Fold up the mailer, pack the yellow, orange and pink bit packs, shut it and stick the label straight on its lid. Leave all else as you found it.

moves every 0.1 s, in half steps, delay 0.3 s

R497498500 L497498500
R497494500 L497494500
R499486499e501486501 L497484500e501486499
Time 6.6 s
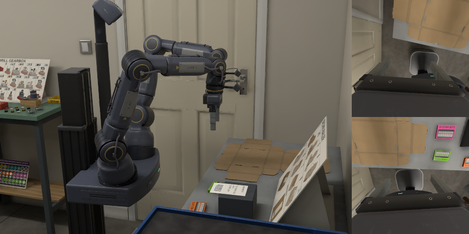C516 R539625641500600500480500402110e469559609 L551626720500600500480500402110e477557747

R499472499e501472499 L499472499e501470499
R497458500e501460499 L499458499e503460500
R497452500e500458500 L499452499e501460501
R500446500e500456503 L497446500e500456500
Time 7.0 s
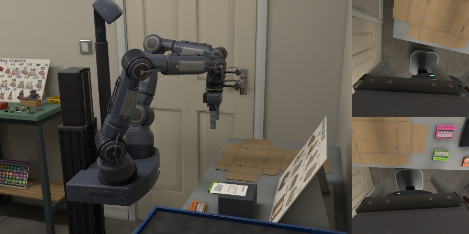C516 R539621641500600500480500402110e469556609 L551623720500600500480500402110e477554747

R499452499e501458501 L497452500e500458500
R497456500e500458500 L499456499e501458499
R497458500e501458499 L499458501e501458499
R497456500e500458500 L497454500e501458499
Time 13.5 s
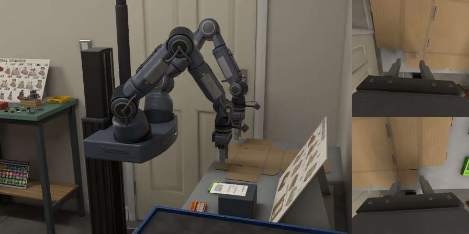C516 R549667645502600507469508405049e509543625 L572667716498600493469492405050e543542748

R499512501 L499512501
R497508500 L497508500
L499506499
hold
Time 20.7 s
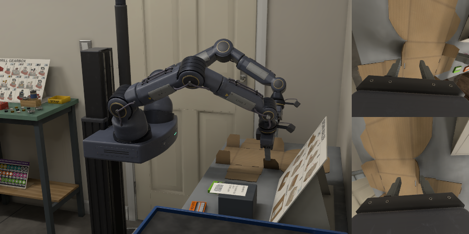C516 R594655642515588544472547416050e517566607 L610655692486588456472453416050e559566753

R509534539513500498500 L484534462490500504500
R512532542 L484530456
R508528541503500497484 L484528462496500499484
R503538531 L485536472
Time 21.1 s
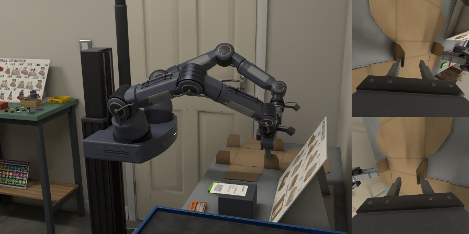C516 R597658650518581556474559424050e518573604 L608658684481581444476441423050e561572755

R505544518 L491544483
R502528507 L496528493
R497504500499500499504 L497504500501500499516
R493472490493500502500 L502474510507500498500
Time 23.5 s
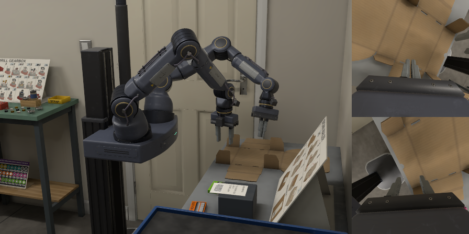C516 R554656681503600504585499447050e514545635 L595657691480594472402482509004e558564757

R505504524497488497500 L499506496499512496500
L499500499
hold
hold
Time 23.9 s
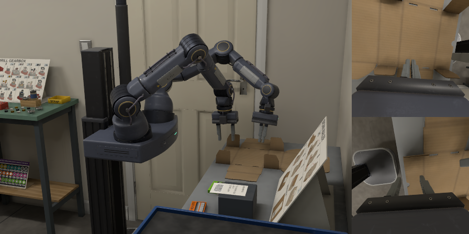C516 R558660696507600497595493469050e519550649 L595662690481594473406490531004e560568756

hold
hold
hold
hold
R497500497
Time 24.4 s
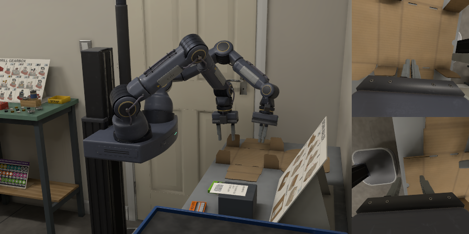C516 R558660696507600498595492469050e519550649 L595662690481595474406490531004e560568756

hold
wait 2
R497518500 L497528500
R497536500 L499554501
R499546501e520530508 L499550501
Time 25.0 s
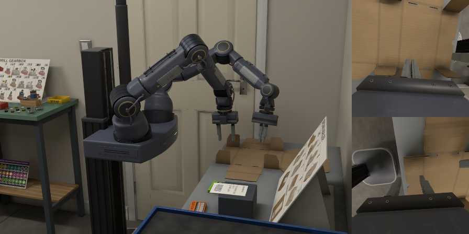C516 R558660696507600498595492469050e519550649 L595662690481595474406490531004e560568756

R500544500 L499528499
R499536499 L496520499
R500526497 L497518500
R504516499 L497522500
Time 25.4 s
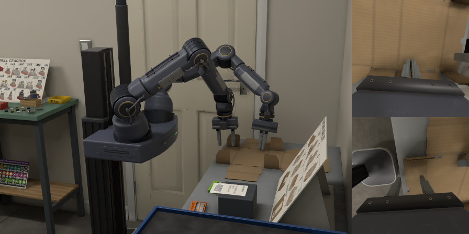C516 R558669696507600498595493469050e523555651 L595671691481595474406490531004e562573755

R510506496 L497524500
R518502493
R524500490
R518494493
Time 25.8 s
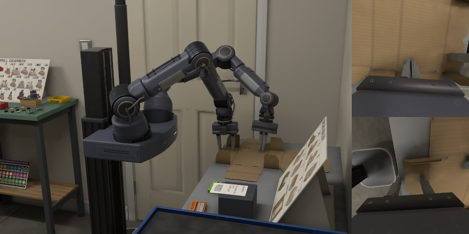C516 R558672696507600498595493469051e524558652 L596671691482595473406490531003e562574755

R510486496499500496500
R508474497498500490500
R507470498496500487500
R497488500497500494500
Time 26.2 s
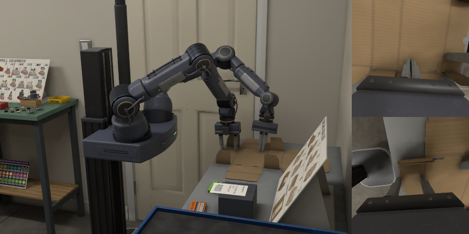C516 R560672695506600498595494469051e525559651 L596671691481595473406490531003e562574755

R487510504501500504500
R483524503
R490520502503500503500
R499510499501500501500
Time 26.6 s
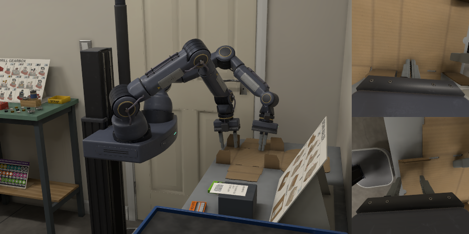C516 R560670696509600497595491469050e523556652 L596671691481595473406490531003e562574755

R506504497
R513502496
R518502493
R515496493
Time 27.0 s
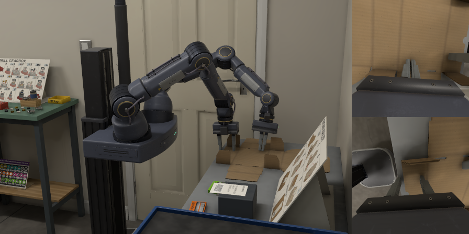C516 R559672696507600498595493469051e524558652 L596671691481595473406490531003e562574755

R508488494497500494500
R507476496497500486500
R508468497494500477500
R513464496492500470500
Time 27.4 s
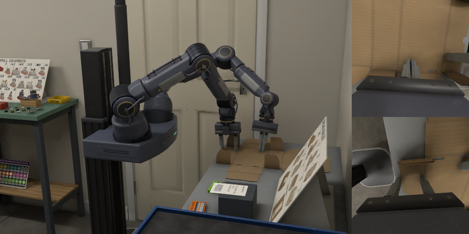C516 R561671695507600497595493469051e524558651 L596671691481595473406490531003e562574755

R515462495495500468500
R514472497508496474500
R516484498522492483500
R518494495535490495500
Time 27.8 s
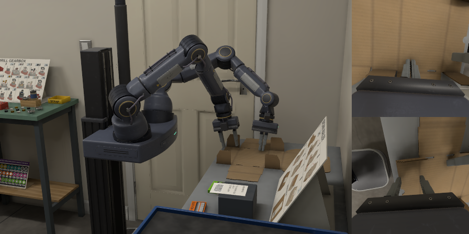C516 R563665695526596494592474470050e517549658 L596671690481595473406490531003e562574755

R518498498543490505496
R520504497547492512500
R518506498548492516476
R516506498551494516500
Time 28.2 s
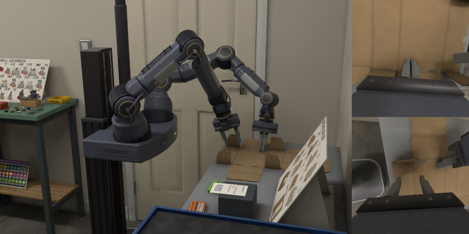C516 R566663695530594517592476470050e518548645 L596671690482595473406490531003e562574755

R513504501547498512460
R508502500530500507471
hold
hold
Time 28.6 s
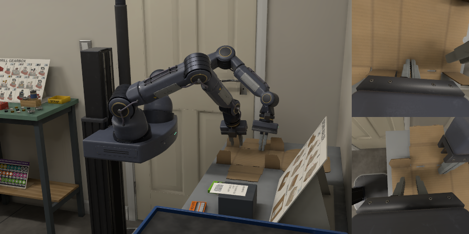C516 R570664694519584550595497468014e522570613 L596671690481595473406490531003e562574755

hold
hold
hold
hold
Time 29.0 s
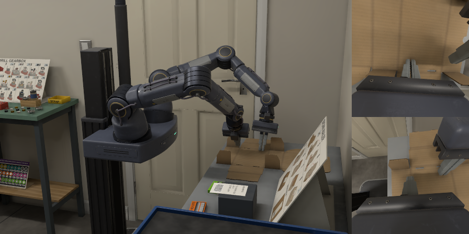C516 R570664694518582554595500468000e521574609 L596671690482595473406490531003e562574755

R500500500
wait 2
R490492502483500497540 L494518500501498501500
R479484502466500492540 L494510500
R469482506459500494540e491398605
R463488506459502499540 L493510502500498500500
R453496508458502509540 L485510505
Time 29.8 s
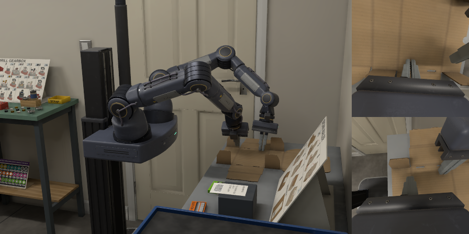C516 R569663695520588544595494469000e521563619 L596671690481595474405490530003e562573755

R445504511459504516536 L476510508
R437508514459504519500 L469510509
R437508514464504518500 L465510511
R459504508478502512500 L465510511
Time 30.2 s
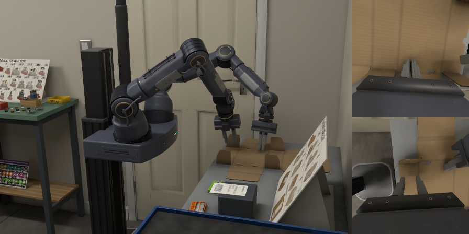C516 R559662696516597516595489470043e519551639 L595671691483595473405491530005e561572756

L468510510
R499500499499500501500 L469510509
L466510509
L473510508
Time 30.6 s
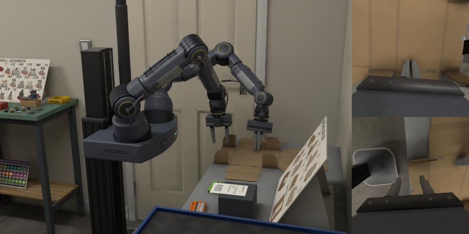C516 R551663698507600498595492470050e519550650 L590671693483595473405492529005e560569758

hold
hold
hold
R497512494500496497500 L493514502
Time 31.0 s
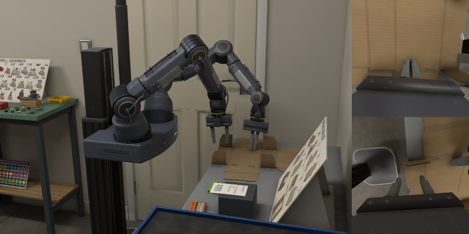C516 R551663698507600498595492470050e519551650 L586671694483595473405491530004e559568759

R497524489500492494500 L497518500
R497530486498492493500 L497520500
R498530487499492496500 L500524500
R501532493
R504528496499498499500
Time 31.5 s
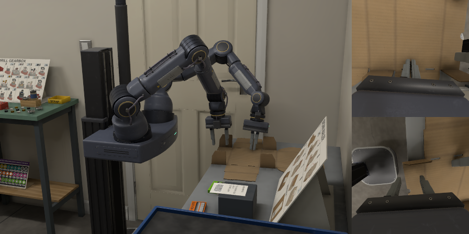C516 R551667697510599498596490474050e520552651 L587671694482595473405491530003e559568759

R508518497
R513506498
R518506495
R520504494
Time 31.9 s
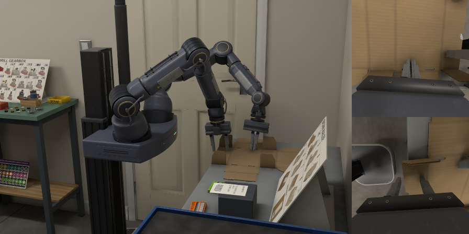C516 R551673696512599497597488477050e522554653 L587671694482595473405490530003e560569759

R514500494
R514494494
R511488497500500497500
R511480497500502494500
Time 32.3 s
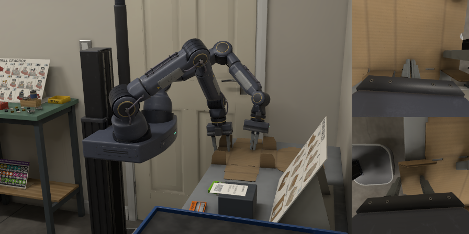C516 R553673695512599497597488477051e522555652 L587671694482595473405490530003e560569759

R511476497500502489500
R511470497497500483500
R513466498497500477500
R516464498501500473500
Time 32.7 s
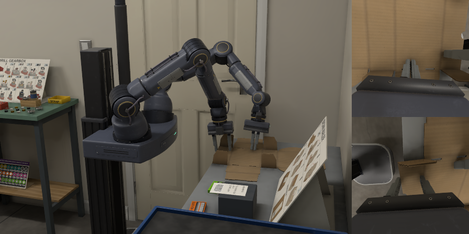C516 R554671695513599496596487477052e521553652 L587671694482595473405491529003e560569759

R521472498511496477500
R525480500524492484500
R527490498535492495500
R528496497543490505494
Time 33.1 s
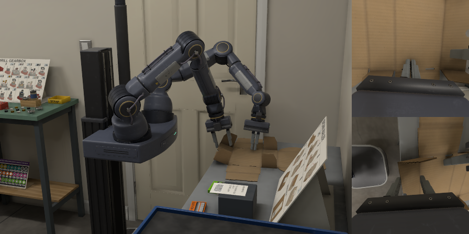C516 R555665695527596497594473478052e514545656 L587671694483595473405491530003e560569759

R528502497547492512500
R530504498548494516474
R527506498550496517500
R524504498547498515460
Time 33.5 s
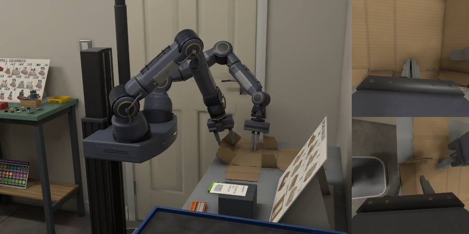C516 R559663695526594524595480477052e518551634 L588671694483595473405491530003e560569759

R517502497530500507467
hold
hold
hold
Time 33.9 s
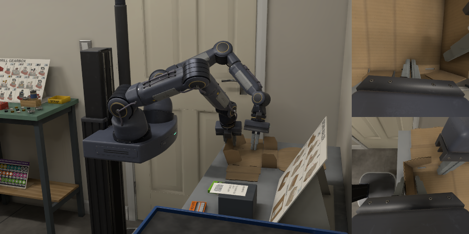C516 R563665695513583554597500477011e520574607 L588671694483595473405491530003e559569759

hold
L504502507
R496500501 L516480518500500503540
R496504499 L529472545500492500540
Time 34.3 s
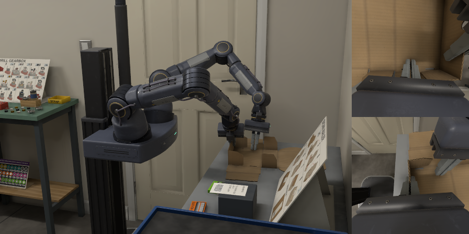C516 R564665695514582555597499476002e520574607 L588671694482595473405491530003e560569759

R497510500 L531474560501486499540
R499516499 L536486546511488494540
R500520497 L544496518520496488540
R500522497 L545500499524502484540
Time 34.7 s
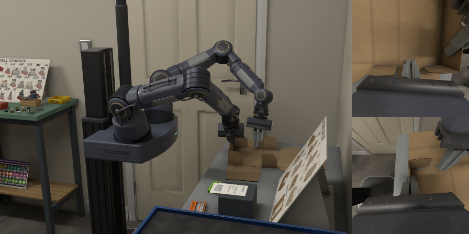C516 R564665695514582556597499477002e520575607 L592668700483595473404490526004e557567764

L544500501527502484540
L544498501527502484534
R499522499 L544498498524502484500
L528498488515500490500
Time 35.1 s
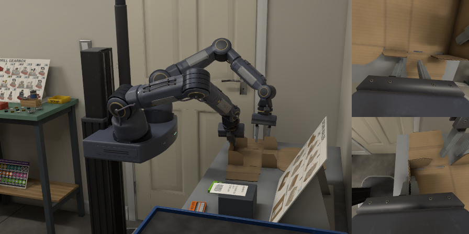C516 R564665695514582556597499477002e520575606 L601667704492599486403495522044e558565755

L508498474e507512476
L496498463
L489500462
L483500475
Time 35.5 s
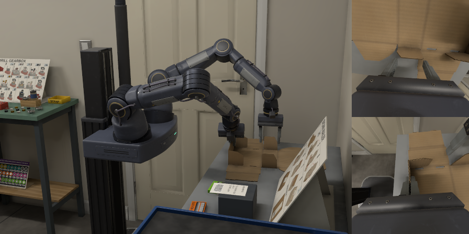C516 R564665695514582556597499477002e520575606 L608666702500600500403500522078e560565746

L477498495
L477494506
L480492506
L477490506
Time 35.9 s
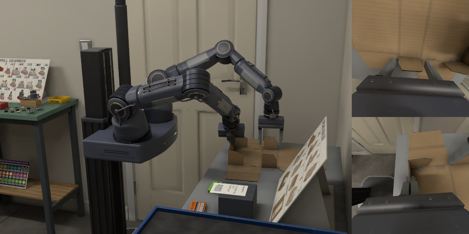C516 R564665695514582556597499477002e520575606 L606667696500600500403500522078e559565743

L475486506
L472484506
L468482508
L465484508
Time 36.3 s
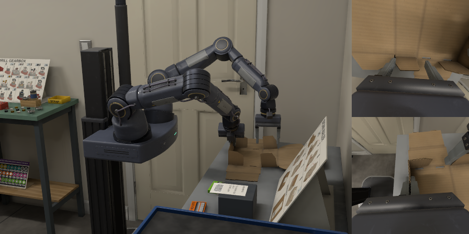C516 R565665695514582556597500477002e520575606 L603664697502600499402502522080e557561745

L463488509
L461490509
L458494509
L454498511
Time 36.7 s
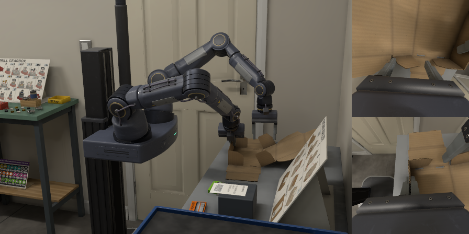C516 R565665695514582556597500477002e520575606 L599659698503600499402503522080e554555747

L454504511
L455508512
L456514511
L462518511
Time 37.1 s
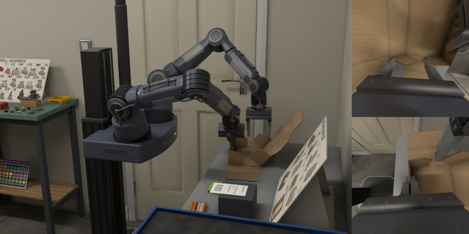C516 R564665695514582556597499477002e520576606 L592656699503600499402503522079e551550749

L466520509
L477518506
hold
L480516506
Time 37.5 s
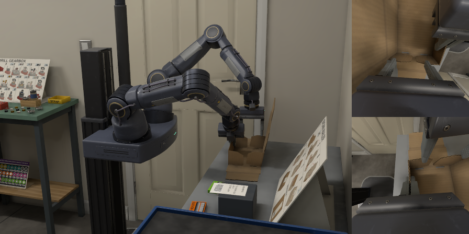C516 R564665695514582556597499477002e520575606 L586656701503600499403503522077e549548750

hold
hold
hold
R499510499 L483520506501500504495
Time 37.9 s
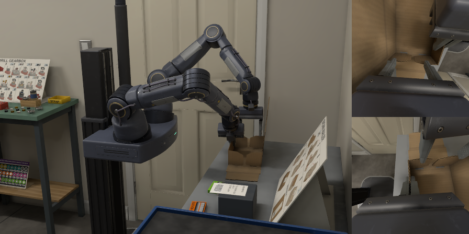C516 R564665695515582556597499477002e520575606 L585656701502600500403502522076e549548750

R499500499500500503513 L482524507
R499498499
hold
R497498500
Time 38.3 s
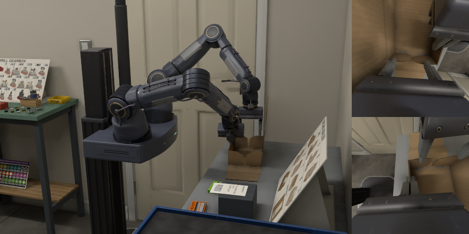C516 R564665695514582556597499477002e520575606 L585656701502600499403502522076e548548750

hold
hold
hold
hold
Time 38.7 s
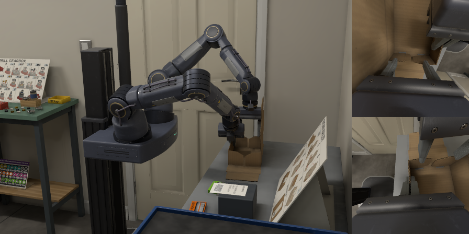C516 R564665695514582556597500477002e520575606 L584657701501600500402501522070e548548750

hold
R499496499
R497488492
R492462473
R489440454499506499500
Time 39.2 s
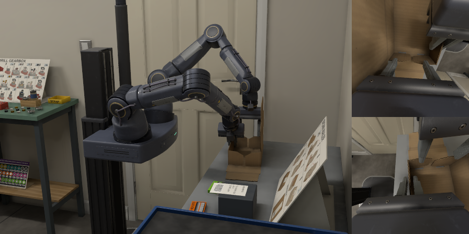C516 R564664695514582556597500477015e520575606 L584657701500600500402500522071e548548750

R489444437494524506500e450442468
R487464430490540516500e453434488
R489480422489548520500
R489488420489550520500
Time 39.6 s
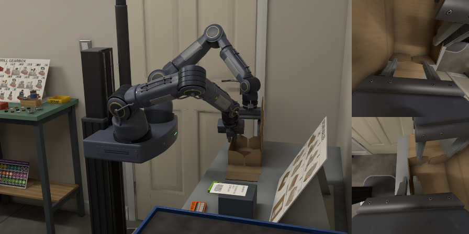C516 R563657689515582555597499475015e515570601 L584657701500600500402500522071e548548750

R487492415489550520500
R486494417489550520500
R487494415488550519500
R490496415488548519500
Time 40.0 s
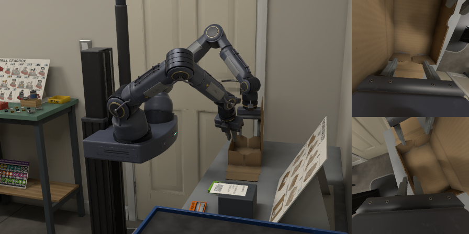C516 R561651670521589541580509441015e503553601 L584657701500600500402500522071e549548750

R491504411488550521500
R497514411489548520484
R504522407488548519500
R505530402486550520500
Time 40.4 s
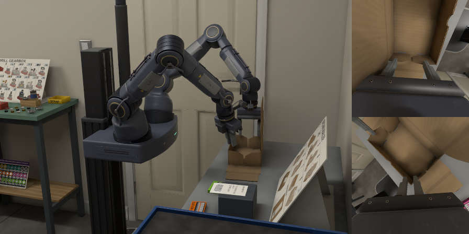C516 R558650652520594526551512415015e496544603 L584657701500600500402500522071e549548750

R507532404488550521500
R508534405489550520500e525526497
R507536415488548519500e531532497
R504540429488544516500
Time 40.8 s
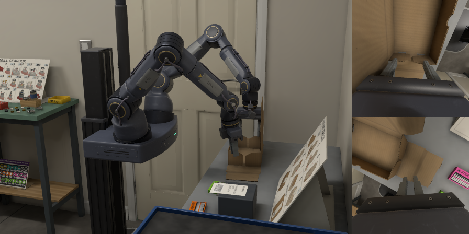C516 R559655634514598513520510402015e498545604 L584657701500600500402500522071e549548750

R505548452493528510500
R504554470496512504500
R501546487
R500530500
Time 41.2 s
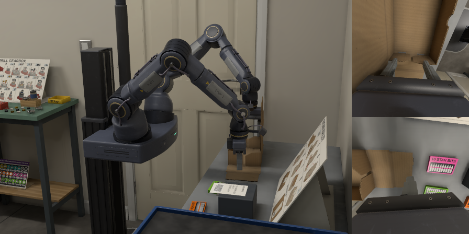C516 R561664614501600501480501402000e505553604 L584657701500600500402500522071e549548750

R500516506
R502504513
R503504523
R506504531
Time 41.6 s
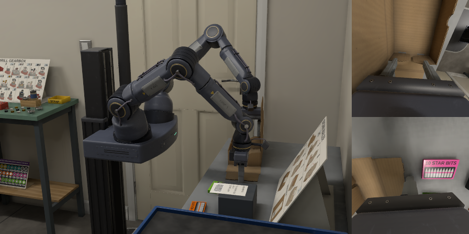C516 R562673611500600500477500403000e509557604 L584657701500600500402500522071e549548750

R505504527
R502502518
R502496518
R500488517507498498500
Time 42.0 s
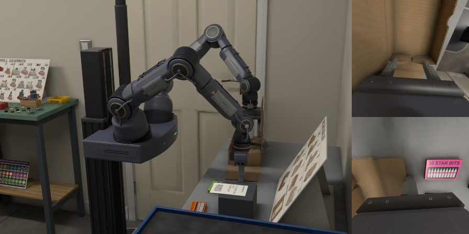C516 R562673613500600499477499403000e510557606 L584657701500600500402500522071e549548750

R502480516518498495500
R502476516532500492500
R503472517541500489500
R505470521544498489500
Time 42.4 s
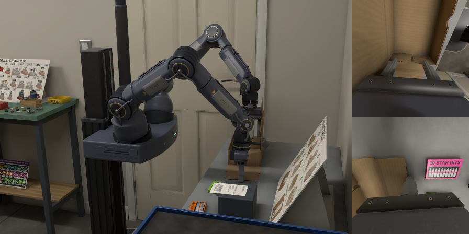C516 R562672614500600499477499403000e509556605 L584657701500600500402500522071e548548750

R505470527542498485500
R506470531543498481500
R508472538542498479500
R508478541541496481500
